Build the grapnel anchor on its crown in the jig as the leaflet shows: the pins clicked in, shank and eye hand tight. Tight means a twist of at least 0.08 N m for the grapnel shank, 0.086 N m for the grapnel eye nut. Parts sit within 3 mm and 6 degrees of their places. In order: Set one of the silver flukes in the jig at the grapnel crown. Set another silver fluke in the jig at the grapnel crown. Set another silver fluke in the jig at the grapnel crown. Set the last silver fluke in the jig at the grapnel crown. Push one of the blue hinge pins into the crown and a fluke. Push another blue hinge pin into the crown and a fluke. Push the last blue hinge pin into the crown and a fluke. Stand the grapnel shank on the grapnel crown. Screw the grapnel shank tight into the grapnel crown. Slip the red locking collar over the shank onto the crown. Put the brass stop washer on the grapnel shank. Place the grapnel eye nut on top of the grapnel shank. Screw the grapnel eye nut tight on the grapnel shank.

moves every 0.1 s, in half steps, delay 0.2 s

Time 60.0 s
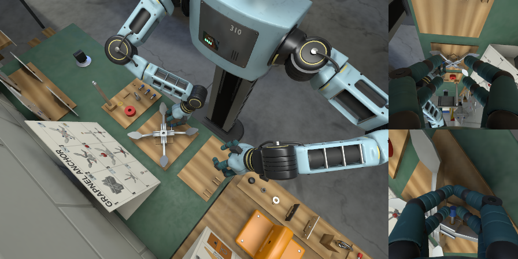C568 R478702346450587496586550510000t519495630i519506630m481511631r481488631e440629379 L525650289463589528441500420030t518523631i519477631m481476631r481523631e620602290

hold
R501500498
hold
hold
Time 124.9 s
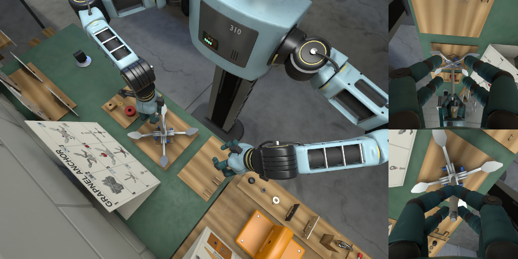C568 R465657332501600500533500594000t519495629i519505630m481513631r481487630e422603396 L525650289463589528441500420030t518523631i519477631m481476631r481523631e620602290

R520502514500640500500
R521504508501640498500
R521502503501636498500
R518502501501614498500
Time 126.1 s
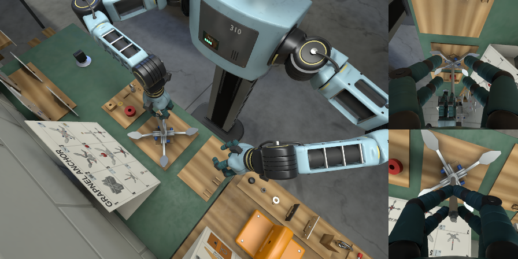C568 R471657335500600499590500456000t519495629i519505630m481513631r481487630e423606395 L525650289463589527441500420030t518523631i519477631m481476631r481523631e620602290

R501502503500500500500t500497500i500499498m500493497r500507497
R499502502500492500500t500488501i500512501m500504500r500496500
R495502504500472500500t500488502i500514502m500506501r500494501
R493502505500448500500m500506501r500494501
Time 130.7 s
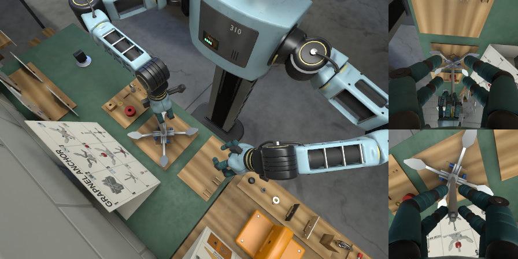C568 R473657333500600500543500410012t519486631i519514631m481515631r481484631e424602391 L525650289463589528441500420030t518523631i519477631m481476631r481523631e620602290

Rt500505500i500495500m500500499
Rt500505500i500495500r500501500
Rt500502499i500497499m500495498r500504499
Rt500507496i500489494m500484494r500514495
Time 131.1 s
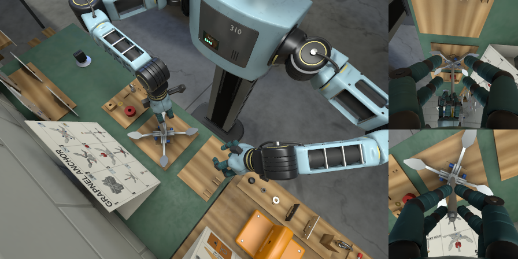C568 R473657332500600500543500410001t519492631i519509631m481514632r481483631e424602391 L525650289463589528441500420030t518523631i519477631m481476631r481523631e620602290

R499500502500512500500t500513492i500478487m500474488r500524489
R501500498500536500500t500518488i500472481m500468481r500531482
R501498494500570500500t500517490e502492492
R500498488500602500500r500530483
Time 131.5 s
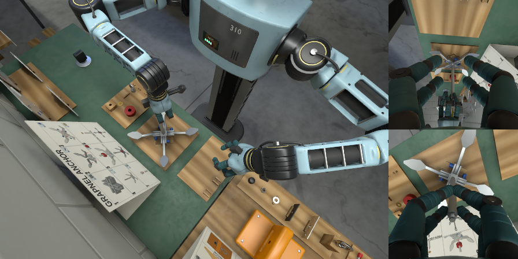C568 R473657332500600500539500408000t519495630i519506630m481512631r481486631e424602391 L525650289463589528441500420030t518523631i519477631m481476631r481523631e620602290

R497498485500624500500
R494498483500636500500
R489498484498640499500
R485498486498640499500
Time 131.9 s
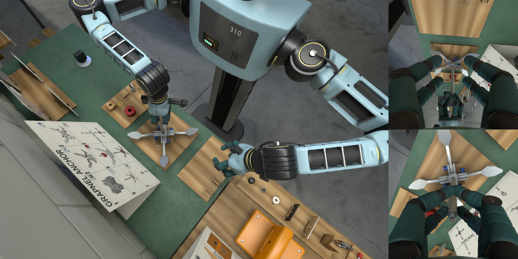C568 R473658329500600501478500402000t519496629i519505630m481512631r481486631e425601389 L525650289463589528441500420030t518523631i519477631m481476631r481523631e620602290

R482498492500640500500
R480498495500640500500
R479498500499638502500
R479498504499638502500
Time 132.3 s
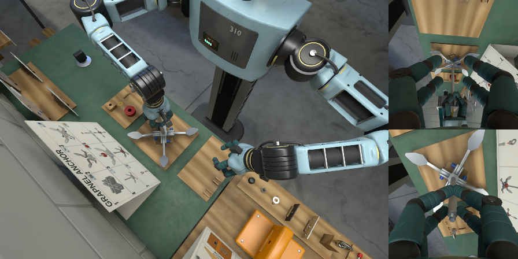C568 R471658327501600501411501454000t519496629i519505630m481511631r481486631e425602388 L525650289463589528441500420030t518523631i519477631m481476631r481523631e620602290

R479498508499638502500
R480498514500640500500
R483498518500640500500
R486500520500638500500
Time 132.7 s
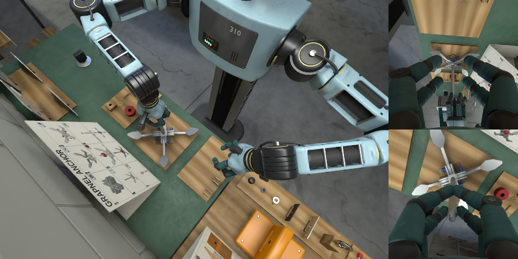C568 R467658327500600500407500538000t519496629i519505630m481511631r481486631e425603390 L525650289463589528441500420030t518523631i519477631m481476631r481523631e620602290

R490498522500638500500
R495498525500638500500e494500518
R499498525500640500500e495500516
R504498525500640500500e495496513
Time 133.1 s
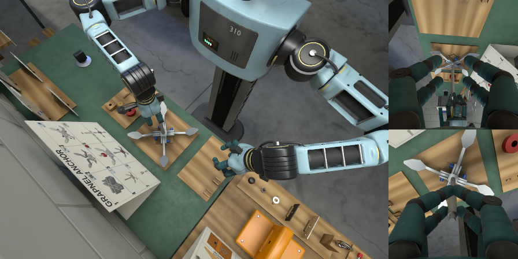C568 R465658330500600500468501595000t519496629i519505630m481511631r481486631e423604394 L525650289463589528441500420030t518523631i519477631m481476631r481523631e620602290

R507500523501640498500 Le498506496
R513498521501638498500
R515498518501638498500
R519498516500638500500
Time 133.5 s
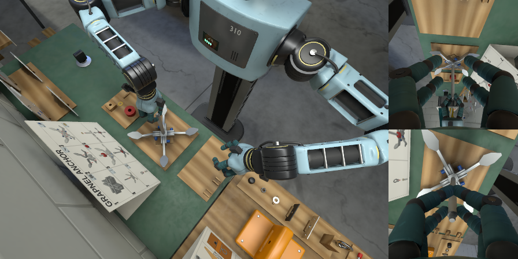C568 R465658334500600499552501585000t519496629i519505630m481511631r481486631e422603397 L525650289463589528441500420030t518523631i519477631m481476631r481523631e620602290

R520498509500640500500
R522498506501640498500
R520498502501626498500
R514498499501604498500
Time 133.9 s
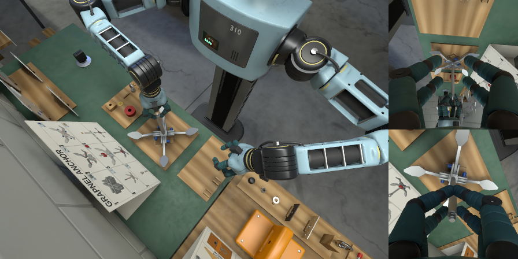C568 R469658335499600499599501516000t519496629i519505630m481511631r481486631e422604397 L525650289463589528441500420030t518523631i519477631m481476631r481523631e620601290

R510498499500570500500
R504498500500536500500
hold
R500498504
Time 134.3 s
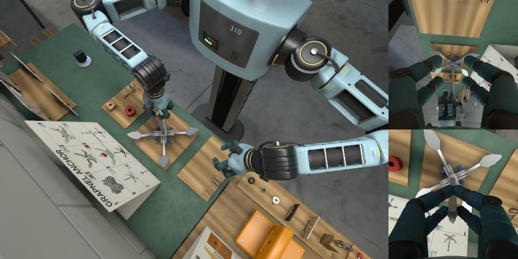C568 R471658335500600500591500458000t519496629i519505630m481511631r481486631e423605394 L525650289463589528441500420030t518523631i519477631m481476631r481523631e620601290

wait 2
R500498504498502499500t500514492i500477485m500472484r500527485
Rt500503497i500490493m500485492r500516493
Rt500491501i500507500m500501499r500501499
R498498503499494502500t500487502i500513501m500507500r500496500
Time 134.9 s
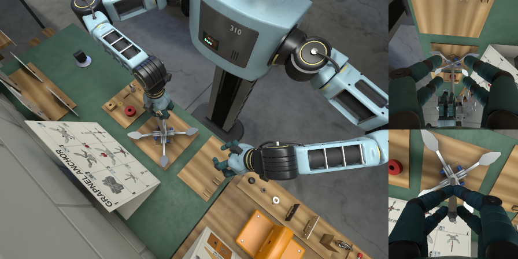C568 R471658335500600500590500456000t519496629i519505630m481511631r481486631e423605394 L525650289463589528441500420030t518523631i519477631m481476631r481523631e620601290

R497500505499474502500i500513502m500507500r500495500
R494500506500448500500m500506500
R487500506500414500500m500502500
R481498505500386500500r500499500
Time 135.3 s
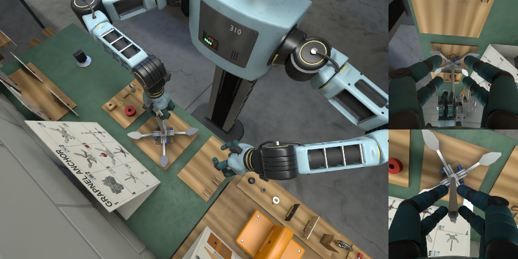C568 R471658335500600500592500460014t519484631i519515630m481517631r481483631e423605395 L525650289463589528441500420030t518523631i519477631m481476631r481523631e620601290

R478498501500370500500r500501500
R479500497500364500500m500499500r500501500
R481500493500362500500
R483500490499360502500
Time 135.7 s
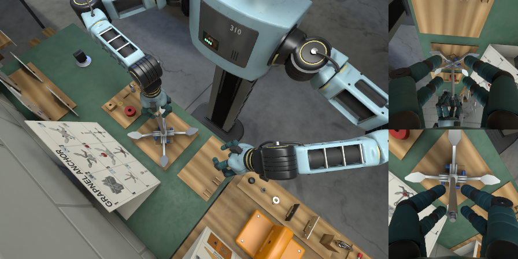C568 R468658335500600500598500521020t519482631i519518631m481519631r481481631e422605397 L525650289463589528441500420030t518523631i519477631m481476631r481523631e620601290

R486498487499360502500
R491498483499360502500e503488488
R495498481500360500500 Le498502499
R499498481500362500500
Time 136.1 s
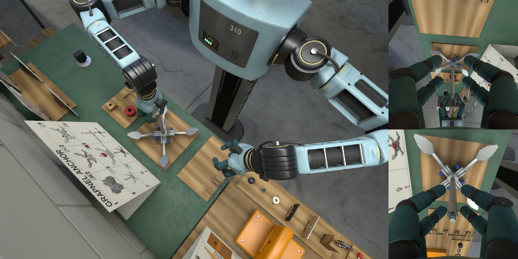C568 R465658333500600500547500588020t519482631i519519631m481519631r481482631e422604397 L525650289463589528441500420030t518523631i519477631m481476631r481523631e620601290

R504498481498362499500
R509500484498362499500
R513500486498360499500
R516500489498360499500
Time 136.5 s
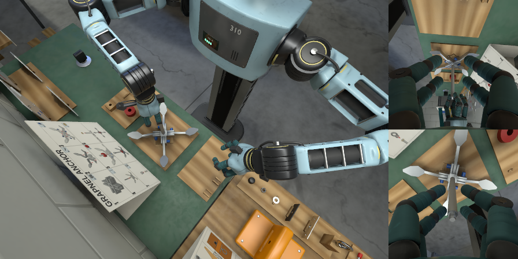C568 R465658329500600501464499593020t519482631i519519631m481519631r481482631e423602393 L525650289463589528441500420030t518523631i519477631m481476631r481523631e620602290

R517500491498360499500
R519498495500362500500
R521498500499362502500
R522498506498362499500
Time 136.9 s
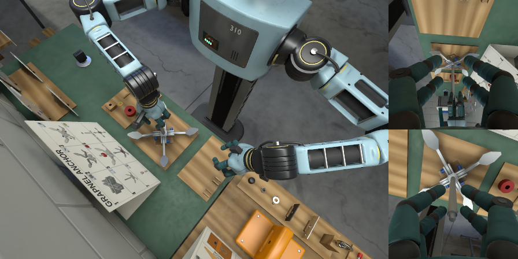C568 R467658327500600501405500532020t519482631i519519631m481519631r481482631e425602390 L525650289463589528441500420030t518523631i519477631m481476631r481523631e620602290

R522500510498360499500
R519500516500360500500
R515500518500362500500
R511498520500362500500
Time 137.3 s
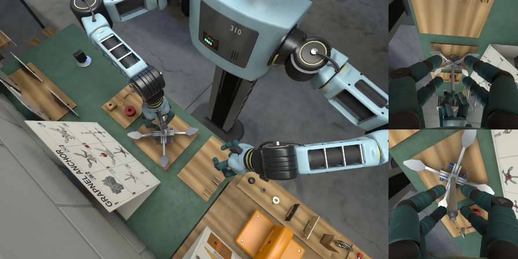C568 R471658327500600500414500449020t519482631i519519631m481519631r481482631e425602388 L525650289463589528441500420030t518523631i519477631m481476631r481523631e620602290

R506498522501362498500
R502498524500364500500
R500500521500386500500
R499500518500412500500
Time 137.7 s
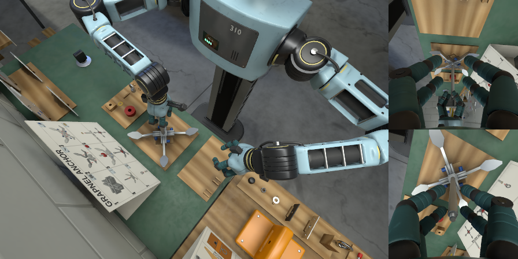C568 R473658330500600500483500401020t519482631i519519631m481519631r481482631e425602389 L525650289463589528441500420030t518523631i519477631m481476631r481523631e620602290

R498500511502448501500
hold
hold
hold
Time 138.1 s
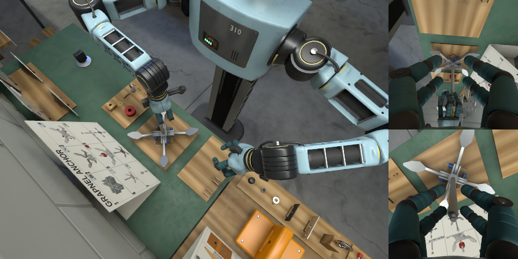C568 R473658333500600500541500409020t519482631i519519631m481519631r481482631e424602391 L525650289463589528441500420030t518523631i519477631m481476631r481523631e620602290

hold
Rt500505500i500496500m500496500r500504500
hold
Rt500505500i500496500m500496500r500504500
Rt500505500i500496500m500496500r500504500
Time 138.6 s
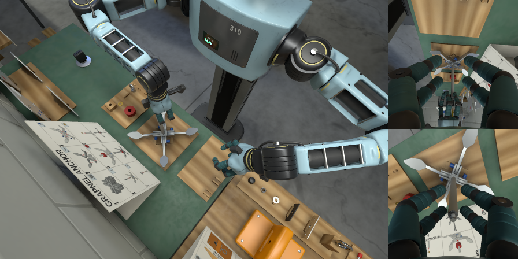C568 R473658333499600500543500410019t519483631i519518631m481518631r481482631e424602391 L525650289463589528441500420030t518523631i519477631m481476631r481523631e620602290

Rt500505500i500496500m500495500r500499500
Rt500505500i500496500m500501500r500499500
Rt500505500i500496500m500501500
Rt500505500i500496500
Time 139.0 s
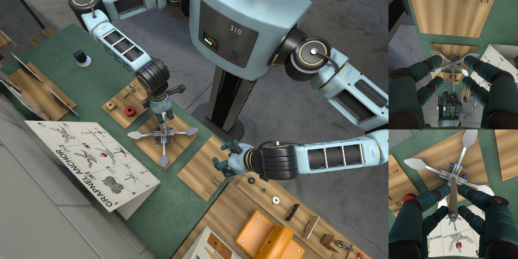C568 R473658333499600500543500410007t519490631i519513631m481514631r481485631e424602391 L525650289463589528441500420030t518523631i519477631m481476631r481523631e620602290

Ri500496500
Ri500495500
R502500501500512500500i500495500
R502500497500536500500t500506497i500493497m500491497r500508497
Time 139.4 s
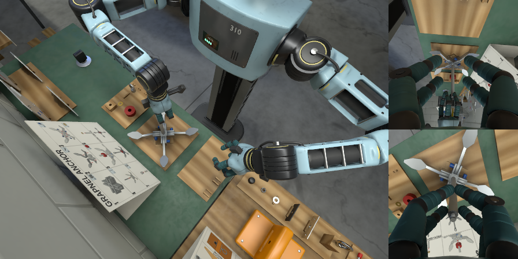C568 R473658333499600500543500410000t519495631i519509631m481515631r481484631e424602391 L525650289463589528441500420030t518523631i519477631m481476631r481523631e620602290

R502500492498568499500t500513493i500483490m500480491r500519492e506496490
R501498487498602499500t500520488i500473482m500471484r500529485
R498498483498624499500t500521487i500471480m500470482r500530483
R494498483500636500500t500520488r500530483
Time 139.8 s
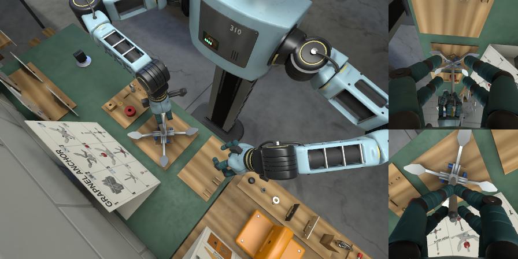C568 R473658332500600500525500403000t519496631i519507631m481513631r481486631e425602390 L525650289463589528441500420030t518523631i519477631m481476631r481523631e620601290

R489498484500638500500
R485498486500640500500m500471483
R483498490499640502500
R481498493499640502500e499500502
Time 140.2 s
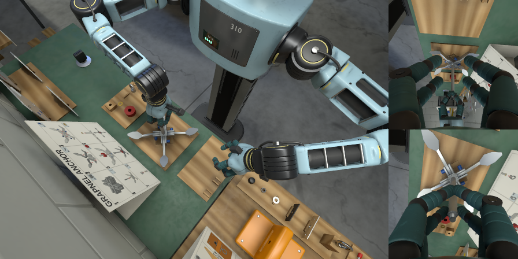C568 R473658328500600501447501415000t519497630i519507631m481512630r481486630e426602388 L525650289463589528441500420030t518523631i519477631m481476631r481523631e620600290

R478498499499638502500e497498505
R477498503499638502500e493498512
R479498508499638502500e491498516
R480498511499638502500 Le498502499
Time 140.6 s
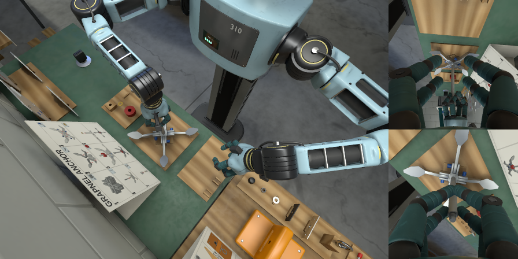C568 R469658326500600501401500485000t519497630i519507631m481512630r481486630e425603389 L525650289463589528441500420030t518523631i519477631m481476631r481523631e620601290

R481498517500638500500e492500518
R486498520500638500500e493506519 Le499492497
R489498523500640500500
R493498524500640500500
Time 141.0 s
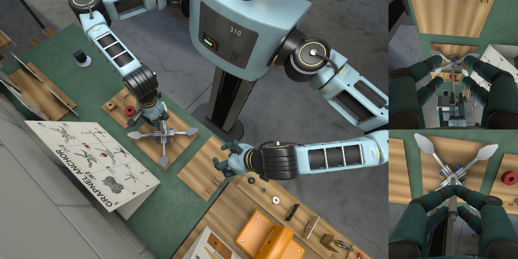C568 R466658327500600500424500565000t519497630i519507631m481512630r481486630e424602392 L525649289463589528441500420030t518523631i519477631m481476631r481523631e620602290

R497498524500640500500
R504498525500638500500
R507498523501638498500
R513498521501638498500
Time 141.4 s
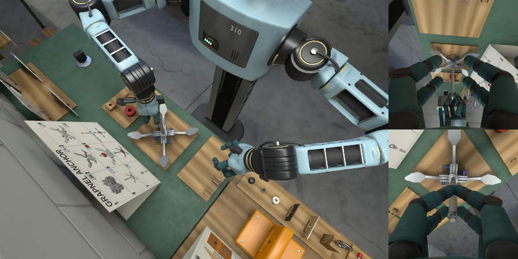C568 R464658331500600499501501600000t519497630i519507631m481512630r481486630e422604396 L525650289463589528441500420030t518523631i519477631m481476631r481523631e620601290

R515498518501640498500
R519498516502640501500e500498496
R520498509501640498500
R522498506501638498500
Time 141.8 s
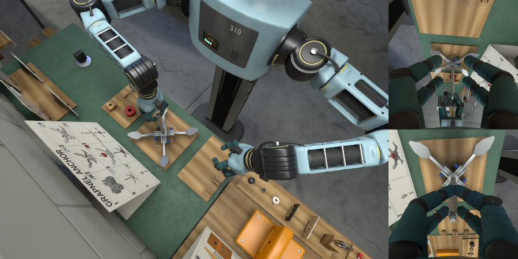C568 R466658334500600499576500565000t519497630i519507631m481512630r481486630e422605397 L525650289463589528441500420030t518523631i519477631m481476631r481523631e620601290

R520498502500626500500
R516498500500602500500
R512498500500570500500
R506498501498536499500
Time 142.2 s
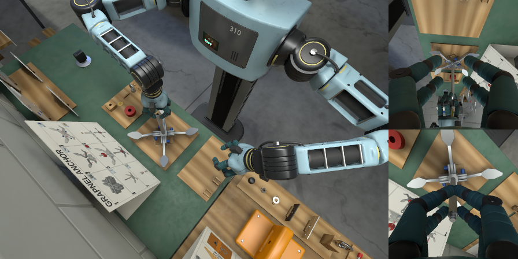C568 R470658335500600500599500486000t519497630i519507631m481512630r481486630e423605395 L525650289463589528441500420030t518523631i519477631m481476631r481523631e620602290

R502498504498514499500
hold
hold
hold
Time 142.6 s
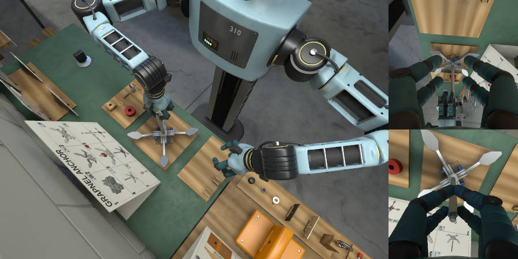C568 R471658335500600500590500456000t519497630i519507631m481512630r481486630e423606394 L525650289463589528441500420030t518523631i519477631m481476631r481523631e620602290

R501498503500500500500t500517490i500475484m500474485r500527485
R501498503500502500500t500505496i500488493m500486493r500515493
R500498504500500500500t500490500i500505499m500501499r500501499
R500498504500492500500t500485501i500512501m500506501r500495501
R497498505500474500500m500506500
R493498505500450500500m500505501r500495501
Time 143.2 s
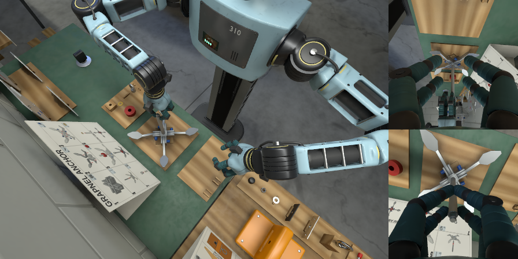C568 R471658335500600500589500455000t519494630i519507630m481513631r481486631e423606394 L525650289463589528441500420030t518523631i519477631m481476631r481523631e620602290

R485500505500414500500m500502500r500498500
R481500505500386500500
R478500501500368500500
R479498497500362500500
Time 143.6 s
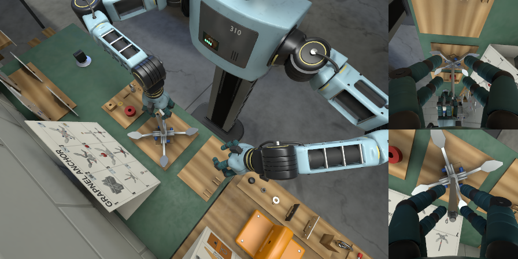C568 R470658335500600500598500482020t519482631i519518631m481519631r481481631e423606395 L525650289463589528441500420030t518523631i519477631m481476631r481523631e620602290

R481498493500362500500e499490502
R483498490500362500500e501490498
R488500486498362499500e501488494
R491500483498360499500
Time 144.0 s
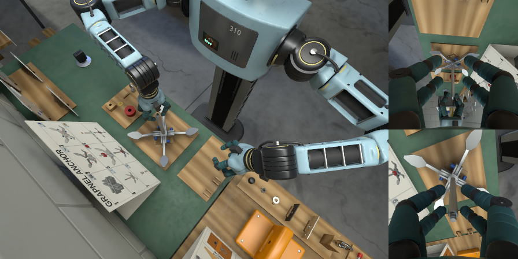C568 R466658335500600500580499560021t519481631i519518631m481519631r481481631e422605397 L525650289463589528441500420030t518523631i519477631m481476631r481523631e620602290

R495500481497360501500
R499498481497360501500
R504498481499362502500
R509498484500362500500
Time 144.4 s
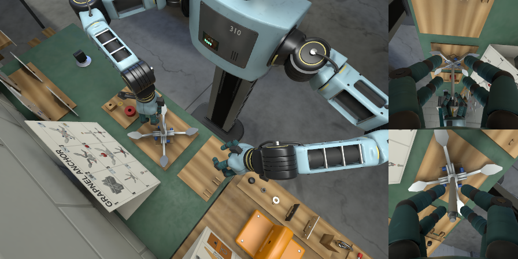C568 R464658331501600500506500600021t519481631i519519631m481519631r481481631e422603395 L525650289463589527441500420030t518523631i519477631m481476631r481523631e620602290

R513498486500362500500
R516500489498360499500
R518500492498360499500
R521500496498360499500
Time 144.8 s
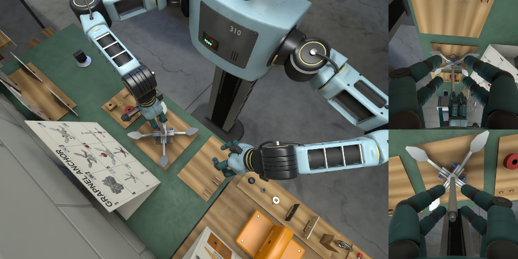C568 R466658328500600501428499569021t519481631i519519631m481519631r481481631e424603392 L525650289463589527441500420030t518523631i519477631m481476631r481523631e620602290

R522498501498362499500e507494488
R520498505500362500500e505490491 Le498498499
R519500511500362500500
R517500515500360500500
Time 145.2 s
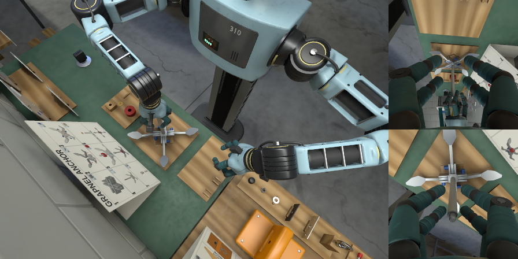C568 R469658326500600500401500490021t519481631i519519631m481519631r481481631e425603389 L525650289463589528441500420030t518523631i519477631m481476631r481523631e620602290

R515498518500360500500
R511498520500362500500
R507500523501362498500
R505500524501366498500
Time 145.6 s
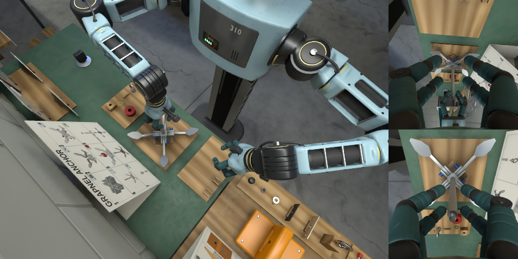C568 R473658328499600500443500418021t519481631i519519631m481519631r481481631e426602388 L525650289463589528441500420030t518523631i519477631m481476631r481523631e620602290

R500500521500386500500
R497498517500412500500
R498498511500448500500
hold
